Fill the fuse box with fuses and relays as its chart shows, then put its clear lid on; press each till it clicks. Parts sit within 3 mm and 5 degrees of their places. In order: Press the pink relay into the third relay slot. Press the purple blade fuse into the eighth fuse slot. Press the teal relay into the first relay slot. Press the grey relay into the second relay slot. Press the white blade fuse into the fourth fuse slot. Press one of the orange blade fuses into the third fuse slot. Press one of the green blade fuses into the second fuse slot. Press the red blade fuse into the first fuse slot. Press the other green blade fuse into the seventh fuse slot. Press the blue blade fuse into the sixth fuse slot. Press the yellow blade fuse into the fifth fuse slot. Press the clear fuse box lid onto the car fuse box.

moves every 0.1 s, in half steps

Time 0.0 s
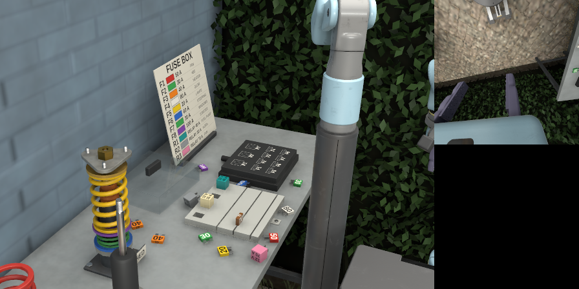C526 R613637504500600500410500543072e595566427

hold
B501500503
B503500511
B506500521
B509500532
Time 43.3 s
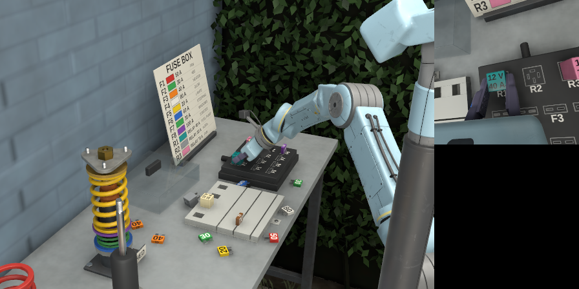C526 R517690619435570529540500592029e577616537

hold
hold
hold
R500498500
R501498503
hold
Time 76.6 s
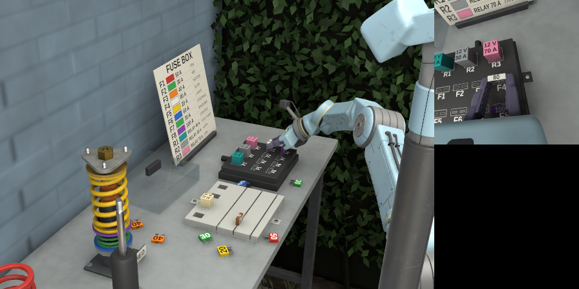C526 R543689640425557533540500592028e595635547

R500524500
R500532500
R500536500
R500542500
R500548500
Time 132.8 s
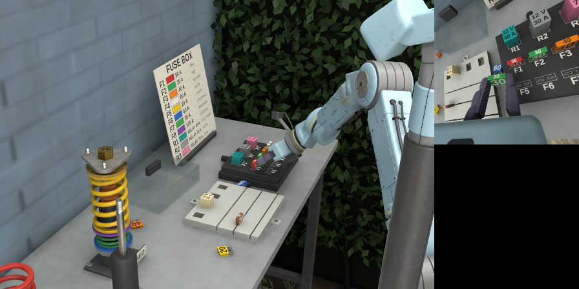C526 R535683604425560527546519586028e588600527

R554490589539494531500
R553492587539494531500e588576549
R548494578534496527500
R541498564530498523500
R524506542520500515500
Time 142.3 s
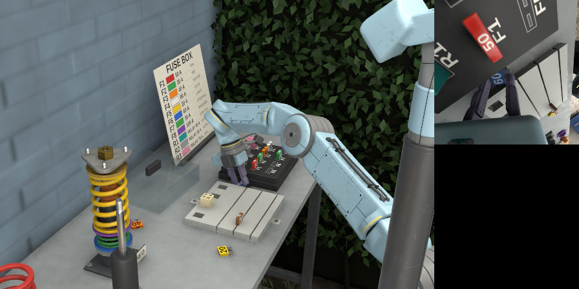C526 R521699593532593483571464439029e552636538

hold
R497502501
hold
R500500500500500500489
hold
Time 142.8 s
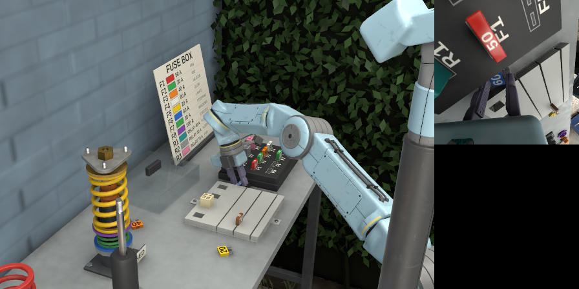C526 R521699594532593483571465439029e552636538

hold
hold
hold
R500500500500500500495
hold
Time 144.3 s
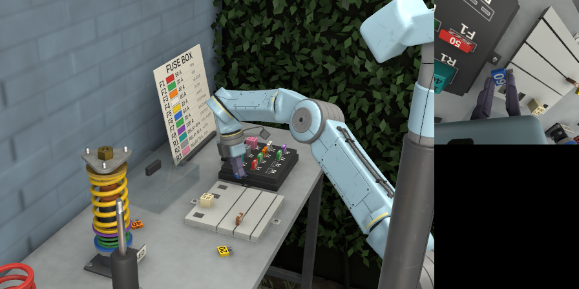C526 R518690591522597488534481408021e556626536

R486500488521568506500
R486500486520568508500
R486502488519568508500
R486504488516568509500
R486506488513570510500
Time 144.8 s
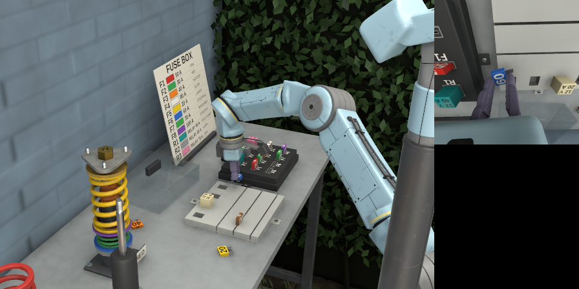C526 R514691587509600495472498404021e561616532

R486506488511570511500
R487512488509564510500e510482491
R492520493506544507500e508492497
R495526496503524503500e503502503
R498522499
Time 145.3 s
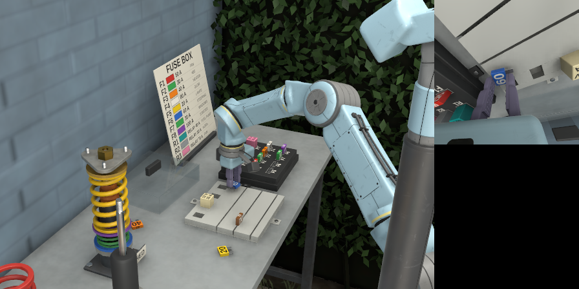C526 R511696585501600499435500424021e563613531

R500512500
hold
R500502500
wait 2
R500500500500500500510
R499500502500500500507
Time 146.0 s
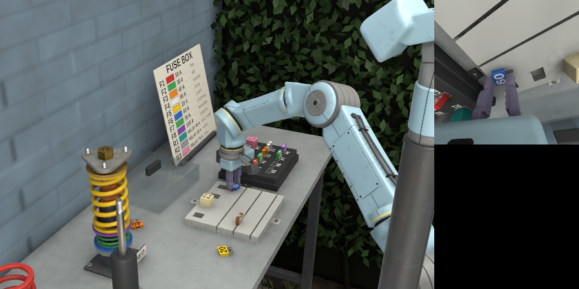C526 R511697585501600499435500424022e563614531

R496498498
R495498496
hold
hold
hold
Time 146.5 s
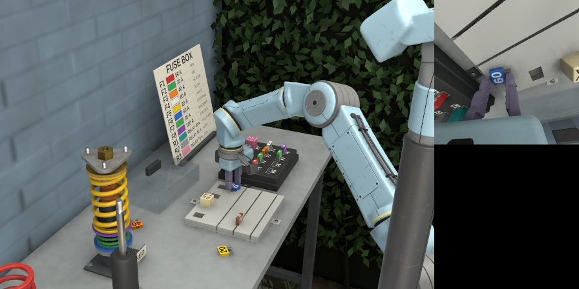C526 R511697585501600499435500424028e562613531

R500494500
R500486500500500500510
R500474500499494502500
R503468499497482503500
R507470499493462508500
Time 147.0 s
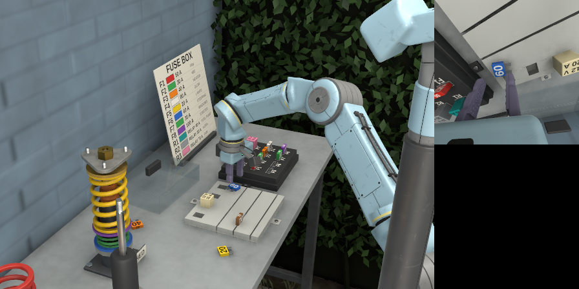C526 R511691585499600497443497418038e563612530

R507478499489442515500
R509486499490432520500
R511490500492430520500
R512494498494428521500
R510496497495430524500
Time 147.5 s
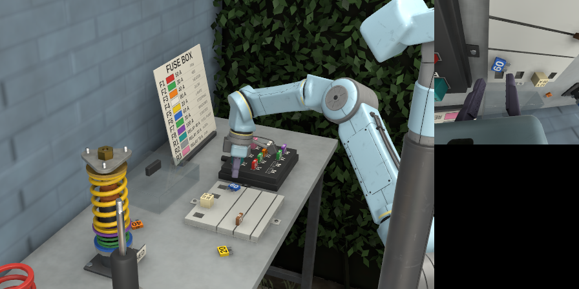C526 R514688584487598484506485401038e573614535

R509494499496432526500
R509496499497432529500
R509500499500432530500
R511504500502436531500
R509506499502448527500
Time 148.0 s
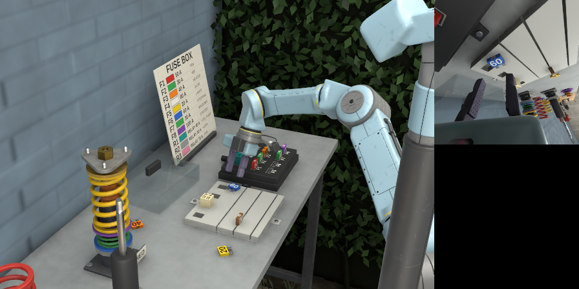C526 R516687584475592471566494425038e583621541

R507510499502460520500
R503512499502476512500e517524511
R500512500e510518508
Re501506503
hold
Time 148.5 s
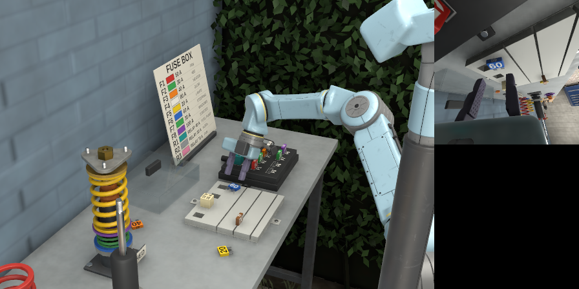C526 R517690584473591468576500435038e586626543

hold
hold
R502506501
R502512501
R500520500
R500526500
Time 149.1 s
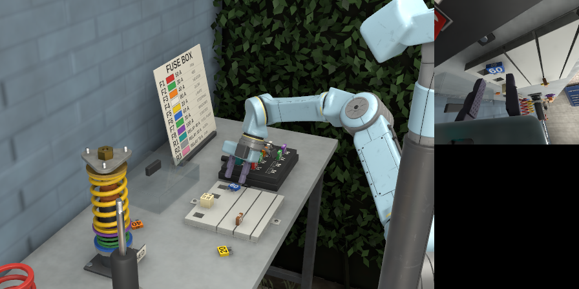C526 R517693584473591468576500435038e586627544

R499526502499500502500
R501522503
R500514500
R500508500
R499504502
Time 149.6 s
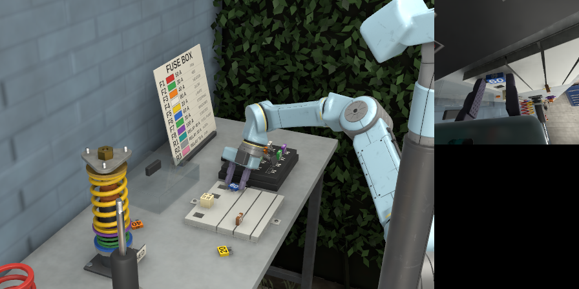C526 R517698584472590468576500435038e587629545

hold
R497500501
R497500501500500500462
R500500500
hold
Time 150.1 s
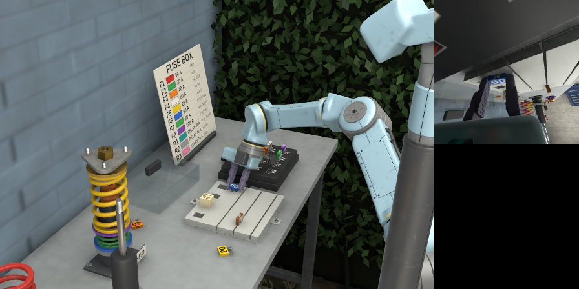C526 R517698585472590468576500435029e586630545

hold
hold
hold
hold
hold
R500494500
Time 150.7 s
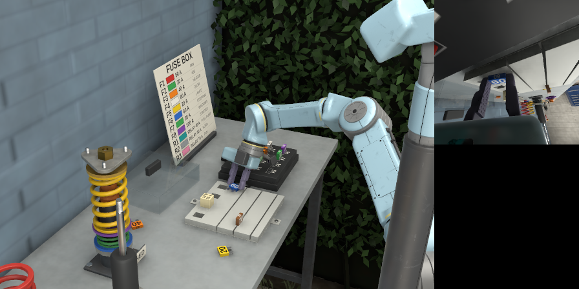C526 R517698585472590468576500435028e586630545

R500484500500502500500
R501466503499510497500
R504454506497522497500
R511450511493544495500
R515452517487564495500
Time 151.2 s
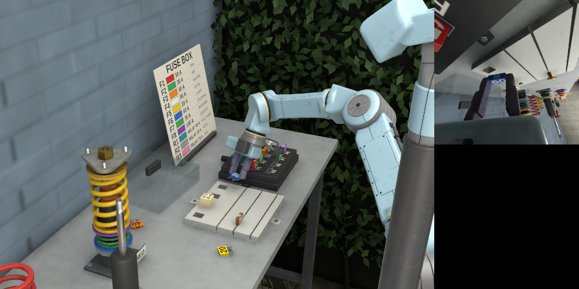C526 R518688586469590471563496422028e588623542

R518458520483572493500
R518470520483574495500
R517476518480574496500
R518478518478574500500
R516482519476574501500
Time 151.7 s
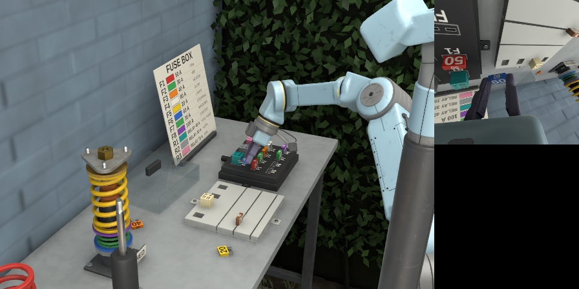C526 R522680591455588482497479402028e594615538

R518484520473572502500
R518486520472572504500
R518486520472572506500
R518490520468570509500
R518490520466568510500e521490491
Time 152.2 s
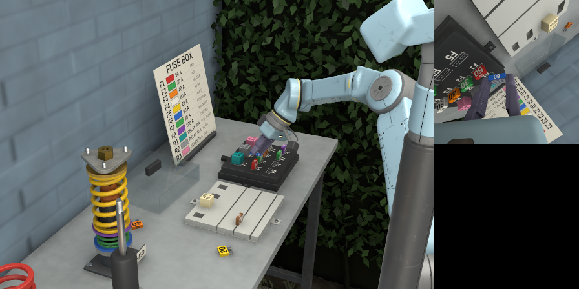C526 R527676597443582494440454435028e598609534

R518492518465568512500
R518492520464568513500
R518494520463566515500
R518494520461564516500
R518496518459562520500
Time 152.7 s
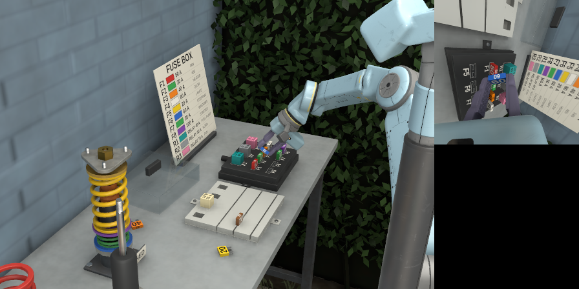C526 R532674602433574507426433500028e602606532

R518498520459562522500
R520498521458560524500
R518498520457558526500
R520500519454556527500
R518504518454554529500
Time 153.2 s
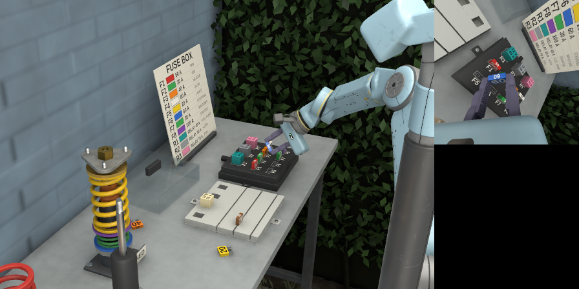C526 R537673608425563519461434564028e606606531

R518504518453552530500
R520506519452550532500
R520508521451550534500
R520512521451548534500
R518520518451544536500
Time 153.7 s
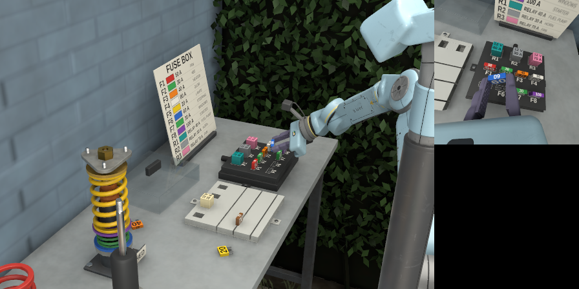C526 R542675613419550531516469594028e610608532

R517528516453540537500
R513536512468528526500
R506538507483514515500
R503530503493506506500
R502518501
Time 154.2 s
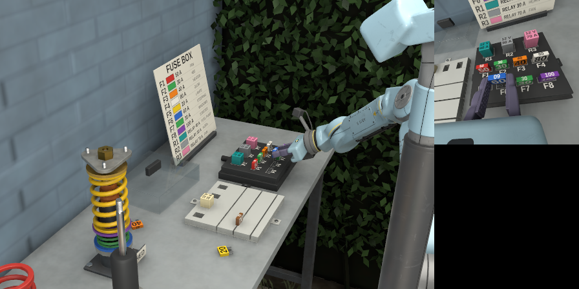C526 R545684616417543537541500591028e614615536

hold
R498502499
hold
hold
R500504500
R499508502e507510503
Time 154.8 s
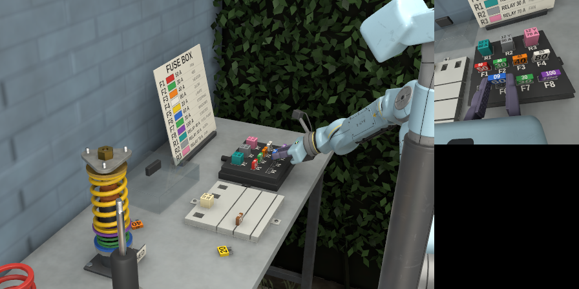C526 R545685616417543537540500591028e614616537

R499508502
R500506500
R500508500
R500512500
R500512500
